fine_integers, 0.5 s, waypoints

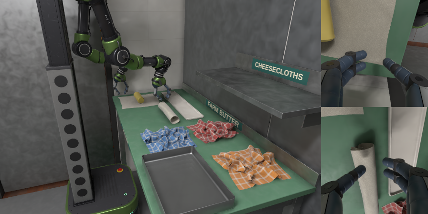R 473 -23 894, 32 -1 -95, 95 0 32, 31, tips 0 -25 145, 12 23 147, -12 23 147. L 238 302 851, 6 0 -100, -100 0 -6, 29, tips 0 24 146, 12 -22 147, -12 -23 147. Base. Camera 36 -1312 1393, 28 88 -39, 95 -31 -1
47303,-2332,89360,20442,20461,3258,3056,0,-2460,14537,1151,2265,14652,-1152,2347,14662,23844,30236,85107,-21976,21887,-666,2939,0,2396,14593,1152,-2242,14701,-1151,-2264,14690,0,0,0

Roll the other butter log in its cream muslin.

42124,7326,86803,21254,21360,1892,3028,0,-2360,14536,1151,2249,14655,-1151,2247,14662,23832,30270,85092,-21973,21884,-672,2947,0,2364,14588,1152,-2226,14693,-1152,-2213,14684,11,0,-1
